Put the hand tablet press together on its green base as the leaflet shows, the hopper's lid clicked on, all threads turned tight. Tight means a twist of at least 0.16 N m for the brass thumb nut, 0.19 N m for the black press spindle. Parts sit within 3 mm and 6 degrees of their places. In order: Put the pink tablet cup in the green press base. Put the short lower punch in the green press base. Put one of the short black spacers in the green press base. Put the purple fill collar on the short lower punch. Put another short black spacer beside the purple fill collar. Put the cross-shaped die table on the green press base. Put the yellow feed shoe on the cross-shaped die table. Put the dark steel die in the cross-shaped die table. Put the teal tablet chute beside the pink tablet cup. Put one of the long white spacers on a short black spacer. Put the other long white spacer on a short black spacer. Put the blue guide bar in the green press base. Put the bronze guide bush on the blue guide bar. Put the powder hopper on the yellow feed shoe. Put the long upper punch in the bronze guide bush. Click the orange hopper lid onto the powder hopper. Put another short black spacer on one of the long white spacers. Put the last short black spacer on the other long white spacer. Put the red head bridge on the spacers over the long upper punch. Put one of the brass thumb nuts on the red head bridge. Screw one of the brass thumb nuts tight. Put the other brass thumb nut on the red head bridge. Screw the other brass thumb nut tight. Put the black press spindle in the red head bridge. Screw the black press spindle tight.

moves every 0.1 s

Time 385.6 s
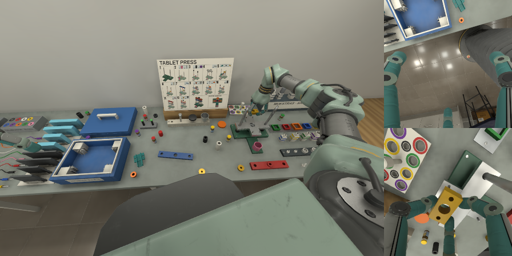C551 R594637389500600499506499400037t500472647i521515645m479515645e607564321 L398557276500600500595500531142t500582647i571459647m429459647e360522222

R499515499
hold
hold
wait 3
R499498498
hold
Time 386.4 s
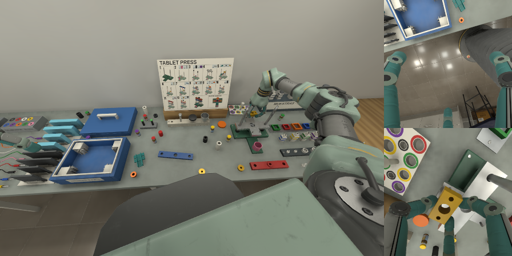C551 R593639390500600500506500400037t500472647i521515645m479515645e606566321 L398557276500600500595500531142t500582647i571459647m429459647e360522222

R499498498
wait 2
R499502498502499500500
R499507498504499500500
R500509498504499500500
R500508498
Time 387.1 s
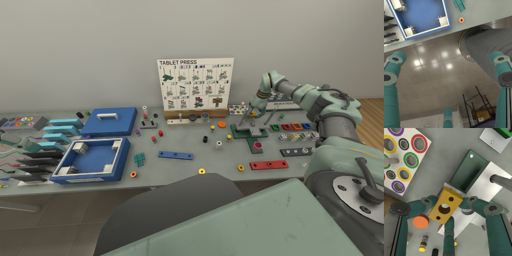C551 R593642389500600503507503400037t500472647i521515645m479515645e608567320 L398557276500600500595500531142t500582647i571459647m429459647e361522222

R499507499
R499507499
R499507499
R500507499
R500505499
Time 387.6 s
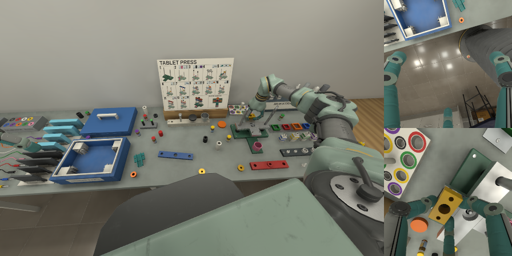C551 R593646389500600504507504400037t500472647i521515645m479515645e607569320 L398557276500600500595500531142t500582647i571459647m429459647e361522222

hold
R500499498501500500500
hold
R500498498
hold
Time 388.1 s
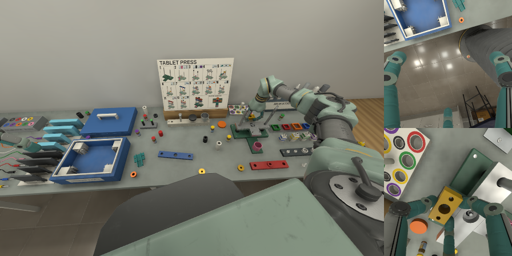C551 R593647389500600504507504400037t500471647i521515645m479515645e607570320 L398557276500600500595500531142t500582647i571459647m429459647e360522222

Rt500507497i496495498m504495498
Rt500503499i499498499m501498499
Rt500499500i501500500m499500500
R500498498t500498500i502501500m498501500
R500497497t500497500i503502500m497502500
R500489497t500496500i504502500m496502500
R500478497500499500500t500492500i509504501m491504501
R500463498500495500500i509503501m491503501
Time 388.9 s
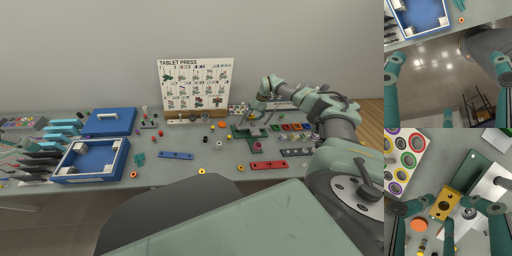C551 R593643389500600505507505400049t500465647i526518645m474518645e609568319 L398557276500600500595500531142t500582647i571459647m429459647e360522222

R500451496499490500500t500499499i505501501m495501501
R502439493499484499500
R503432487498479499500t500505500i498498501m502498501
R506430480498475499500t500503500i498498500m502498500
R508434472498474500500t500506498i493495498m507495498
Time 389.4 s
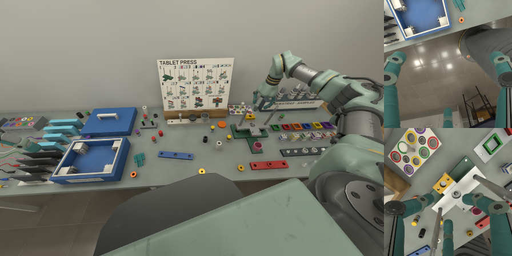C551 R594616385500600503533503406053t500466647i530518646m470518646e615555315 L398557276500600500595500531142t500582647i571459647m429459647e361522222

R511445464498475500500t500502500i499499500m501499500
R514458457498478500500t500503500i497498500m503498500
R516476453498481500500t500501501i500500501m500500501
R515490453499484500500t500501500i498498500m502498500
R512500461499489500500t500505499i493496498m507496498
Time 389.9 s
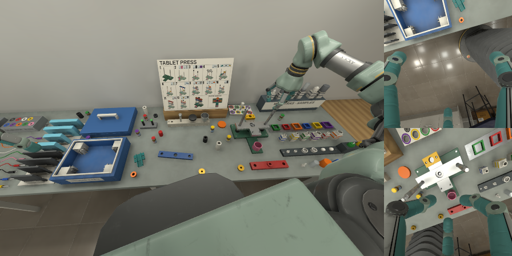C551 R601599366500600501564501423045t500469646i526515646m474515646e627548300 L398557276500600500595500531142t500582647i571459647m429459647e360522223

R508504471499493500500t500501500i498499500m502499500
R504504484i502501501m499501501
Rt500498501
hold
R500499500500500500500
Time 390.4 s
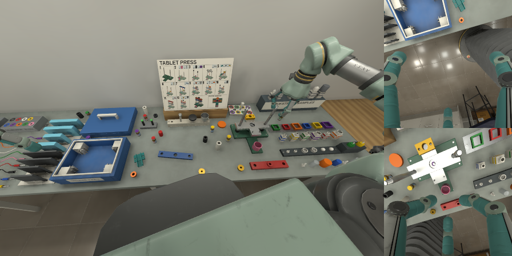C551 R603601359500600500568500427044t500470647i526515647m475515647e631549294 L398557277500600500595500531142t500582647i571459647m429459647e360522223

R500498499
B500500501
B501503509
B504508523
B506514540
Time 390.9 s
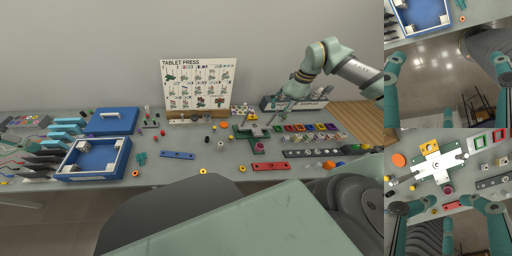C551 R603601359499600500568501427044t500470647i526515647m475515647e628549296 L398556277500600500595500531142t500582647i571459647m429459647e359522221

B508519554
B509523564
B510524569
B510524569
B509523565
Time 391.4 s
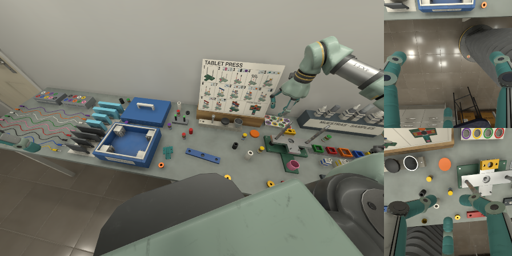C551 R603601359500600500568500427044t500470647i526515647m475515647e632549293 L398557276500600500595500531142t500582647i571459647m429459647e361522222

B507520556
B506515543
B504509527
B502504513
B503503512
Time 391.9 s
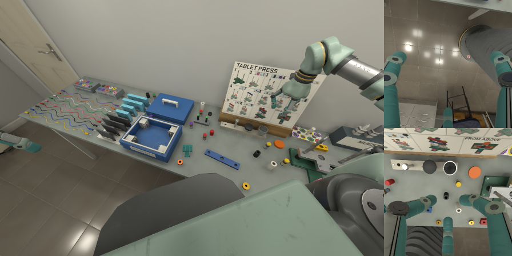C551 R604600359500600500568500427044t500470647i526515647m475515647e633549294 L399557276500600500595500531142t500582647i571459647m429459647e362522223

B507506524
B511510541
B515514555
B518518564
B519520569
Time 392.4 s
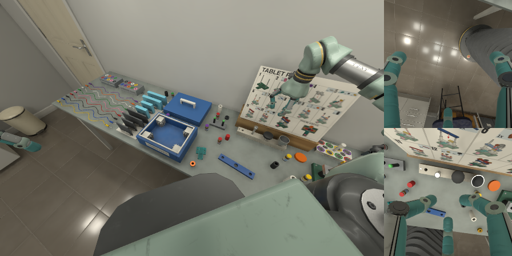C551 R602601359500600500568500427044t500470647i526515647m475515647e629549295 L397557277500600500595500531142t500582647i571459647m429459647e359523222

B518519569
B517517564
B514515554
B511511541
B506506526
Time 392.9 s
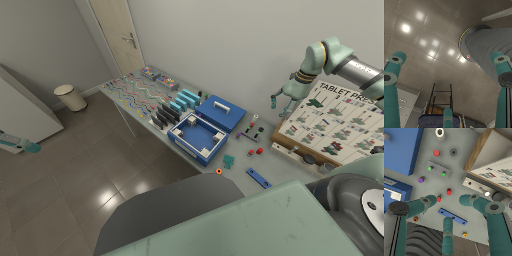C551 R603601358500600500568500427044t500470647i526515647m475515647e632549293 L399557276500600500595500531142t500582647i571459647m429459647e361522222

hold
hold
hold
hold
hold
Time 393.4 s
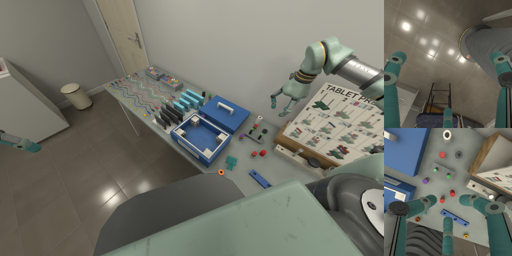C551 R603601359500600500568501427044t500470647i526515647m475515647e630549294 L398556276500600500595500531142t500582647i571459647m429459647e360522223

hold
hold
hold
hold
hold
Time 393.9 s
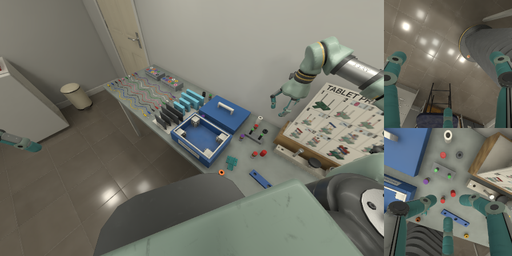C551 R603601359500600500568500427044t500470647i526515647m475515647e631549294 L398557277500600500595500531142t500582647i571459647m429459647e361522223

hold
R503507502
R506516505i499500500
R510530510
R514541514t500501500m501499500
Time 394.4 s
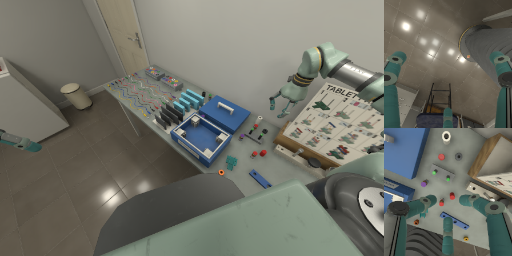C551 R605607361500600500568500427044t500470647i526515647m475515647e631550295 L398557277500600500595500531142t500582647i571459647m429459647e360522223

R519552518i499499500
R522558520
R523562521t500504499i495497499m505497499
R523561522t500501500i499500500m501500500
R521556520
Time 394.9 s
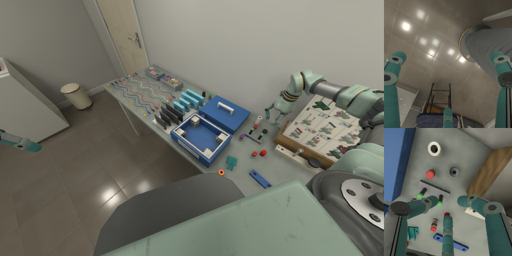C551 R615634371499600499568500427037t500473646i523513646m478513646e625557303 L398557277500600500595500531142t500582647i571459647m429459647e360522223

R518548517i501501500
R513535512
R509523508m499500500
R505511504
hold
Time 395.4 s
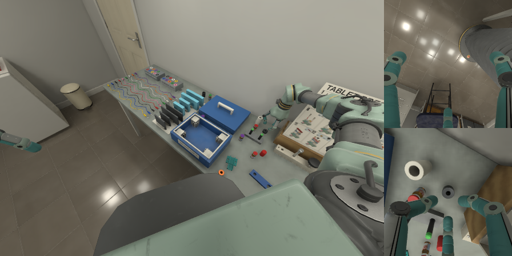C551 R621651377499600500568500427040t500472647i524514646m476514647e617566311 L398557276500600500595500531142t500582647i571459647m429459647e360522222

R500499499
hold
hold
R500505499500499500500
R500511500500498500500
R499516500500496499500
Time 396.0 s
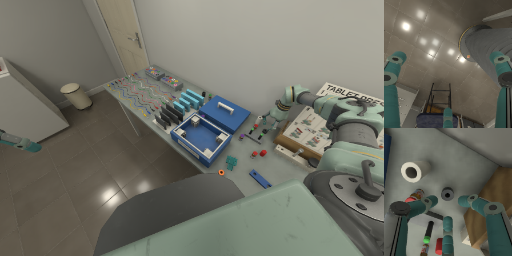C551 R621653377500600500569500428040t500472647i524514646m476514647e616567312 L398557276500600500595500531142t500582647i571459647m429459647e360522223

R499517500500496499500
R500518499
R500518499t500504500i497498500m504498500
R500517498t500505500
R499514498t500505500i497498500m504498500
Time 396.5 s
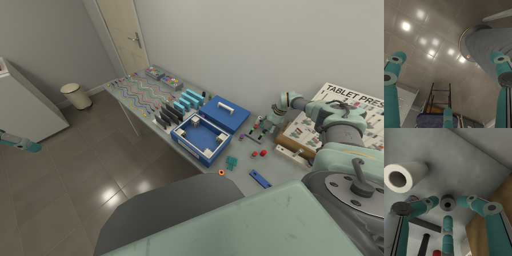C551 R621662377500600500572500430034t500475647i522513646m478512647e612573314 L398557276500600500595500531142t500582647i571459647m429459647e360522222

R499508498t500505500i496498500m504498500
Rt500505500i497498500m504498500
R500499499t500505500i496498500m504497500
Rt500501500i496498500m500499500
Rt500503499i498498499m503498499
